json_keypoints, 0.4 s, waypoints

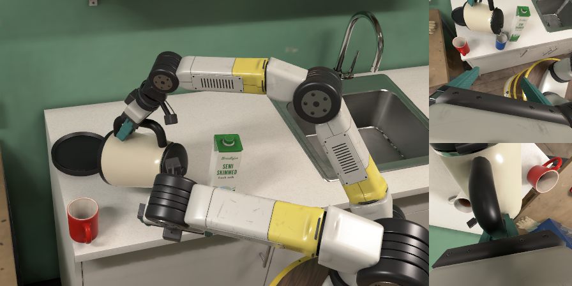R 777 -101 1136, 43 -2 -90, 5 100 1, 23. L 466 200 1248, 17 -53 -83, -95 -31 0, 110. Camera 151 921 2140, 26 -72 -65, -90 -43 11
{"right": {"points": [725.5, -99.2, 1244.4, 775.7, -122.5, 1135.8, 778.0, -79.6, 1136.2]}, "left": {"points": [445.2, 263.1, 1347.9, 404.1, 179.9, 1247.8, 527.9, 219.7, 1248.3]}}

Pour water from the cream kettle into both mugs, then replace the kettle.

{"right": {"points": [723.1, -99.6, 1250.6, 773.8, -111.6, 1142.0, 774.9, -91.4, 1142.1]}, "left": {"points": [445.0, 263.1, 1348.0, 403.9, 180.0, 1247.9, 527.6, 219.8, 1248.4]}}
